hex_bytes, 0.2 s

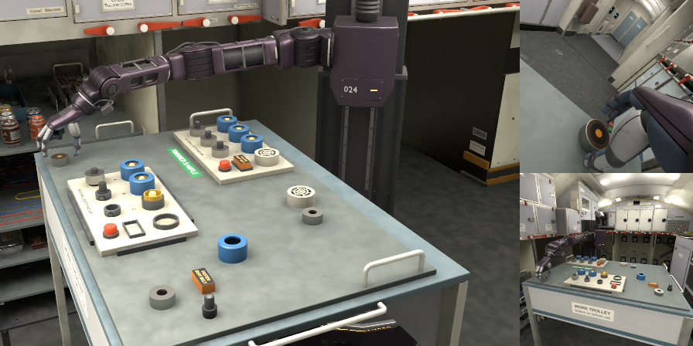R -482 593 1450, -16 98 -7, -89 -18 -42, 59, tips 12 3 104, 20 75 106, 6 75 105, -9 34 56, -18 33 50. Base. Camera 1438, 0 41 91, 100 0 0

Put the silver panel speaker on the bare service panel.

800800800800800800431800800800800800800800800800800800800800800800800800800
